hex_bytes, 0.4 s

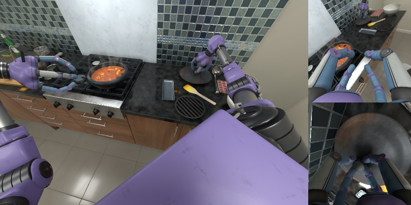R 377 543 855, -12 94 32, -41 25 -88, 31, tips 0 -28 178, 23 1 177, 0 23 177, -28 1 178. L -396 317 439, 70 50 51, 71 -41 -57, 49, tips 0 35 179, 35 0 179, 0 -34 179, -35 0 179. Camera 604, 0 76 66, 100 0 0

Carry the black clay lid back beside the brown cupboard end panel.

8278348CE8437E8801EB28008008008107ED80F7FC80080D80C7F47F4800800800800800800BEC800800800800800800800800800800800800
